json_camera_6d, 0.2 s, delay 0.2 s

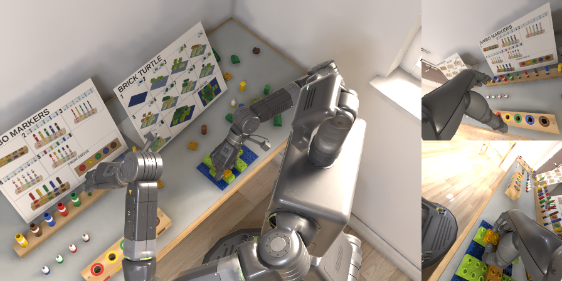R 50 113 1620, -3 55 83, -68 61 -42, 16, tips 18 25 107, 18 67 108, 6 45 63, -10 42 56, -22 42 51. L -253 121 1236, -4 53 85, 95 29 -14, 96, tips 15 12 123, 21 -106 124, 4 -106 125, -13 -107 122, -28 -104 102. Base. Camera 1455, 4 -53 -85
{"right": {"position": [0.050, 0.113, 1.620], "rotation": [0.737, 0.575, -0.355, -0.675, 0.606, -0.420], "gripper": 0.016, "thumb": [0.018, 0.025, 0.107], "index": [0.018, 0.067, 0.108], "middle": [0.006, 0.045, 0.063], "ring": [-0.010, 0.042, 0.056], "little": [-0.022, 0.042, 0.051]}, "left": {"position": [-0.253, 0.121, 1.236], "rotation": [0.316, -0.797, 0.515, 0.948, 0.285, -0.140], "gripper": 0.096, "thumb": [0.015, 0.012, 0.123], "index": [0.021, -0.106, 0.124], "middle": [0.004, -0.106, 0.125], "ring": [-0.013, -0.107, 0.122], "little": [-0.028, -0.104, 0.102]}, "base": [0.000, 0.000, 0.000]}

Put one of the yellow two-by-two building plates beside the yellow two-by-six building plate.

{"right": {"position": [0.049, 0.119, 1.627], "rotation": [0.726, 0.585, -0.363, -0.688, 0.596, -0.415], "gripper": 0.001, "thumb": [0.018, 0.037, 0.102], "index": [0.020, 0.055, 0.103], "middle": [0.006, 0.045, 0.063], "ring": [-0.010, 0.042, 0.057], "little": [-0.022, 0.042, 0.051]}, "left": {"position": [-0.253, 0.121, 1.236], "rotation": [0.316, -0.797, 0.514, 0.948, 0.285, -0.140], "gripper": 0.096, "thumb": [0.015, 0.012, 0.123], "index": [0.021, -0.106, 0.124], "middle": [0.004, -0.106, 0.125], "ring": [-0.013, -0.107, 0.122], "little": [-0.028, -0.104, 0.102]}, "base": [0.000, 0.000, 0.000]}
